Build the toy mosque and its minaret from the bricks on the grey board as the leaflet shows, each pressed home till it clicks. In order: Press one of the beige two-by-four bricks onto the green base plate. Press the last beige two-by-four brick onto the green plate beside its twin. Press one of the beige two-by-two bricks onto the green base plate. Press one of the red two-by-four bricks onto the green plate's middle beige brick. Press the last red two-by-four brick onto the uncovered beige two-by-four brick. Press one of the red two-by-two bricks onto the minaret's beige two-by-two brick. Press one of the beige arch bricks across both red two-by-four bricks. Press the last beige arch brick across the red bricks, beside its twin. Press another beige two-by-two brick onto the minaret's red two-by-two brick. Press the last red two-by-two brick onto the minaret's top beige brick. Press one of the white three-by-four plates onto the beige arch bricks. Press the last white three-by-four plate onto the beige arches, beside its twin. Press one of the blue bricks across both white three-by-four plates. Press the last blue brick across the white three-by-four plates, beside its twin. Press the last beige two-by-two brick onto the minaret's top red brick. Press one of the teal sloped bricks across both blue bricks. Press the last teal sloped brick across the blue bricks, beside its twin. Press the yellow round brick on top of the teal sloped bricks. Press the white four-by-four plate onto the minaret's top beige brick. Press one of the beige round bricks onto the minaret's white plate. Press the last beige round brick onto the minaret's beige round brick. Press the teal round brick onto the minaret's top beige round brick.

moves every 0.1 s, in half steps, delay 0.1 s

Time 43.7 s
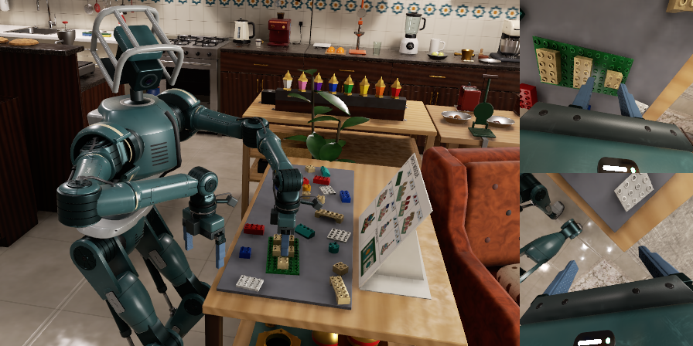C523 R470677523500600500574500433110e413614475 L526685553500600500492500400043e502622622

R528494561500522500460 L533488609500504500500e538478609
R537498583500532500460 L533492609500506500500e528480605
R544500594501536501460 L531494608e520484600
R547504600501538501464 L534496610501504501500
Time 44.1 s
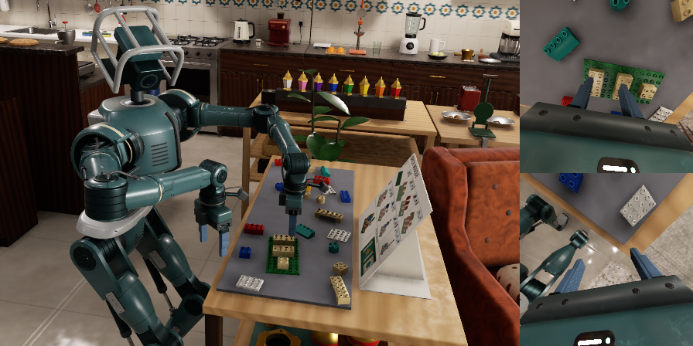C523 R476676537500600500561500420078e425612478 L534682576501600500489500401046e511617645

R547508600500538500500 L534498608501506501500
R545508601501540499500e598490568 L534498608501506501500
R547508603501540499500 L533498609500504500500
R545510601501538499500 L533498609500504500500
